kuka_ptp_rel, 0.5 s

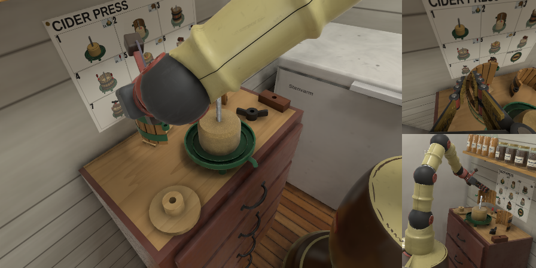R joints -26 6 29 90 -78 49 -66, 731 109 209, 73 -47 -50, -55 -83 -3, 14. Torso joints 78. Camera 405 435 493, 33 -65 -69, -92 -39 -7

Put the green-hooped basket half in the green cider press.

PTP_REL {A1 2.24, A2 6.35, A3 -4.47, A4 -7.62, A5 14.53, A6 21.32, A7 1.86}
GRIP(0.2)
